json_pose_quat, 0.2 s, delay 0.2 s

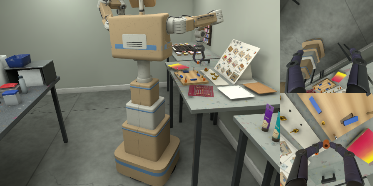R 387 -331 929, 1 0 -100, 7 100 0, 14, tips 0 -16 146, 0 14 146. L 392 428 1130, 0 0 -100, 99 -12 0, 126, tips 0 75 146, 0 -74 147. Base. Camera -1356 -729 1412, 80 46 -40, 47 -88 -6
{"right": {"position": [0.387, -0.331, 0.929], "rotation": [0.004, 0.035, 0.999, 0.001], "gripper": 0.014, "thumb": [0.000, -0.016, 0.146], "index": [0.000, 0.014, 0.146]}, "left": {"position": [0.392, 0.428, 1.130], "rotation": [0.001, -0.747, -0.664, 0.001], "gripper": 0.126, "thumb": [0.000, 0.075, 0.146], "index": [0.000, -0.074, 0.147]}, "base": [0.000, 0.000, 0.000]}

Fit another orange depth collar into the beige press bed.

{"right": {"position": [0.385, -0.297, 0.919], "rotation": [0.003, -0.022, 1.000, 0.001], "gripper": 0.000, "thumb": [0.000, -0.006, 0.142], "index": [0.000, -0.001, 0.141]}}
